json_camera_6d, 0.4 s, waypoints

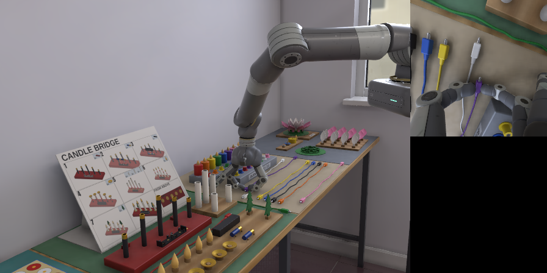R 155 201 1571, 1 97 24, -95 -6 30, 8, tips 0 -18 157, 30 122 159, 0 14 160, -30 122 159. Base. Camera 570, -4 -97 -23
{"arm": {"position": [0.155, 0.201, 1.571], "rotation": [-0.305, 0.229, -0.924, -0.952, -0.064, 0.299], "gripper": 0.008, "thumb": [0.000, -0.018, 0.157], "index": [0.030, 0.122, 0.159], "middle": [0.000, 0.014, 0.160], "ring": [-0.030, 0.122, 0.159]}, "base": [0.000, 0.000, 0.000]}

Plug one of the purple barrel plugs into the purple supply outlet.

{"arm": {"position": [0.154, 0.190, 1.570], "rotation": [-0.213, 0.214, -0.953, -0.977, -0.061, 0.205], "gripper": 0.000, "thumb": [0.000, -0.014, 0.156], "index": [0.030, 0.109, 0.170], "middle": [0.000, 0.006, 0.156], "ring": [-0.030, 0.109, 0.169]}, "base": [0.000, 0.000, 0.000]}
